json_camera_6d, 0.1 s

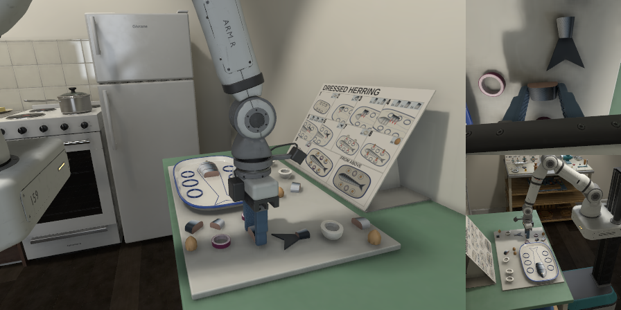R 43 148 548, 5 95 30, 32 26 -91, 42. Camera 327, -4 -96 -29
{"arm": {"position": [0.043, 0.148, 0.548], "rotation": [0.945, -0.141, 0.295, 0.323, 0.264, -0.909], "gripper": 0.042}}

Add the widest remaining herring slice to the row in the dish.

{"arm": {"position": [0.043, 0.145, 0.547], "rotation": [0.946, -0.142, 0.293, 0.321, 0.264, -0.909], "gripper": 0.041}}
